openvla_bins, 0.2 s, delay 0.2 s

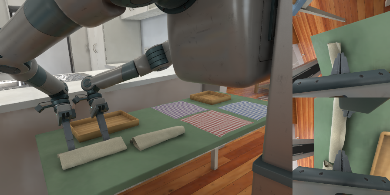R -171 177 857, 33 91 -26, -40 39 83, 2. L -293 202 786, 33 91 -26, -40 38 83, 2. Base. Camera 413, -5 -97 -25

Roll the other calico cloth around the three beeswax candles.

128 128 128 128 128 128 0 128 128 128 128 128 128 1 128 128 128
